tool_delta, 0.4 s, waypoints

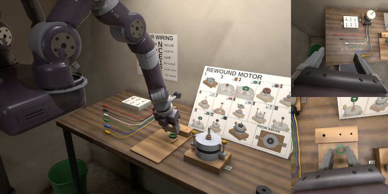R 88 523 911, 25 90 37, 83 0 -56, 40. L -375 278 1151, 39 87 31, 64 -1 -77, 94. Base. Camera 571, -2 37 93, 100 5 0

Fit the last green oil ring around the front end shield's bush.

R500500523500500500501 L500500500 B500500500
